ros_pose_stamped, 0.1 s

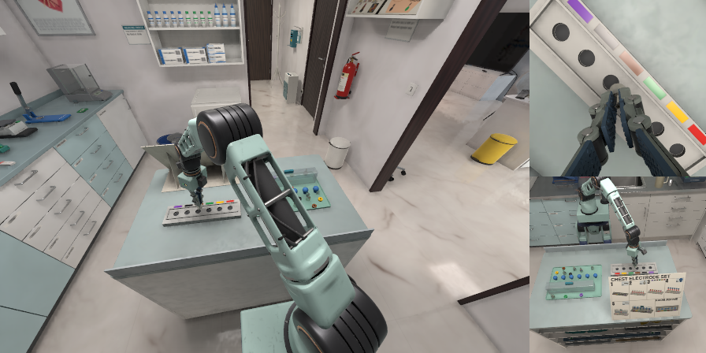R 549 337 951, 3 12 -99, 86 -51 -4, 7. Base. Camera 2 122 1572, 72 -11 -68, -16 -99 0
pose: {position: {x: 0.5493, y: 0.3370, z: 0.9514}, orientation: {x: -0.867, y: -0.495, z: -0.044, w: 0.046}}
gripper: {position: 0.0069}
base: {forward: 0.0000, left: 0.0000, turn_left: 0.000}

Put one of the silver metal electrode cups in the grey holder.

pose: {position: {x: 0.5504, y: 0.3906, z: 0.9513}, orientation: {x: -0.825, y: -0.559, z: -0.066, w: 0.052}}
gripper: {position: 0.0000}
base: {forward: -0.0001, left: 0.0001, turn_left: 0.000}
